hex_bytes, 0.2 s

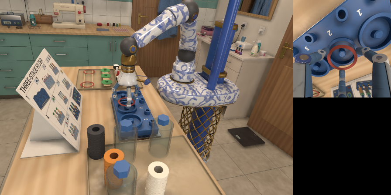R -52 466 791, 0 100 0, -73 0 -69, 76, tips 0 -45 147, 41 23 146, -40 23 146. Base. Camera 552, 4 49 87, 100 -9 0

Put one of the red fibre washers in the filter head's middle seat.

8087F1876800800800921800800800800800800800800800800800800
